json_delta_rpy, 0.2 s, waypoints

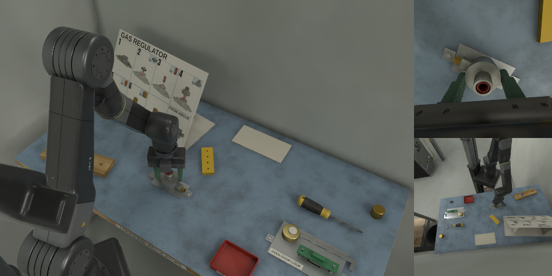R 296 -340 43, -1 0 -100, -47 -88 0, 58. Base. Camera -413 -143 1010, 62 -29 -73, -42 -91 0

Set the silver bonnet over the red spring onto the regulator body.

{"arm": {"position": {"x": 0.5, "y": -0.7, "z": 0.6}, "rotation": {"roll": 0.1, "pitch": 0.0, "yaw": -5.5}, "grip": 0.65}}
